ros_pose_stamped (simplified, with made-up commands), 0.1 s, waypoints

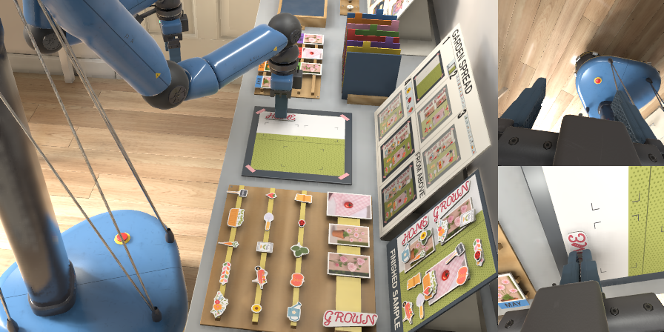R 526 7 24, 0 0 -100, -35 -94 0, 6. L 301 290 38, 0 0 -100, 0 -100 0, 94. Base. Camera 168 -1175 953, 17 72 -67, 97 -23 0
right_pose: {position: {x: 0.5256, y: 0.0073, z: 0.0238}, orientation: {x: -0.984, y: 0.178, z: -0.001, w: 0.001}}
right_gripper: {position: 0.0065}
left_pose: {position: {x: 0.3007, y: 0.2902, z: 0.0380}, orientation: {x: 1.000, y: 0.000, z: 0.000, w: 0.000}}
left_gripper: {position: 0.0940}
base: {forward: 0.0000, left: 0.0000, turn_left: 0.000}

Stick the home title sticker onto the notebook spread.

right_pose: {position: {x: 0.5257, y: 0.0065, z: 0.0160}, orientation: {x: -0.985, y: 0.175, z: 0.002, w: 0.000}}
right_gripper: {position: 0.0082}
left_pose: {position: {x: 0.3011, y: 0.2898, z: 0.0384}, orientation: {x: 1.000, y: 0.000, z: 0.000, w: 0.000}}
base: {forward: -0.0001, left: 0.0002, turn_left: 0.000}
